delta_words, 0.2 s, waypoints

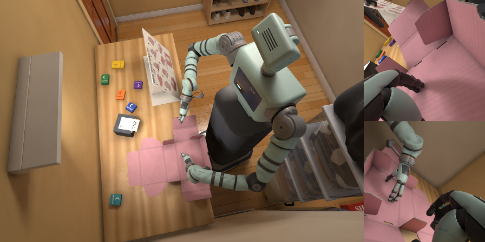R -16 1149 483, -8 97 -23, -34 -25 -91, 28, tips 13 11 90, 13 68 91, 5 36 62. L 9 1287 260, -2 100 2, 46 3 -89, 81, tips 13 8 102, 18 -89 104, 3 -90 105. Base. Camera 1300, -2 93 38, 100 2 0

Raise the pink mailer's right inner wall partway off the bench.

R left 2 down 1 near 1 tipaway 0t500500500i500500500m500500500 L right 2 down 10 tipnear 1 tipright 1 close 8t498497500i500500500m500517502 B500500500
